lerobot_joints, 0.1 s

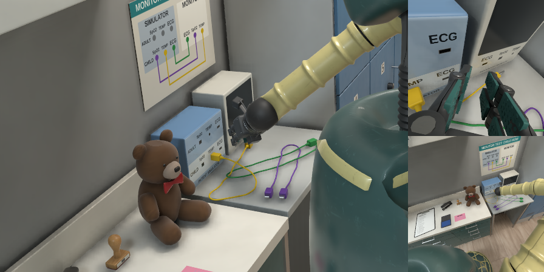R joints 116 32 40 102 36 51 113, 932 -218 91, 80 -15 -58, -18 -98 -1, 26. Torso joints 665. Base. Camera -629 703 905, 81 -42 -41, -49 -86 -10
{"j1.pos": 116.0, "j2.pos": 32.0, "j3.pos": 39.8, "j4.pos": 102.1, "j5.pos": 36.5, "j6.pos": 50.8, "j7.pos": 113.1, "grip.pos": 23, "t1.pos": 665.0, "forward.pos": 0.0, "left.pos": 0.0, "turn_left.pos": 0.0}

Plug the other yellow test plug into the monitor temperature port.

{"j1.pos": 113.2, "j2.pos": 27.8, "j3.pos": 40.6, "j4.pos": 96.5, "j5.pos": 42.4, "j6.pos": 61.3, "j7.pos": 118.4, "grip.pos": 23, "t1.pos": 664.9, "forward.pos": 0.2, "left.pos": 0.0, "turn_left.pos": 0.0}
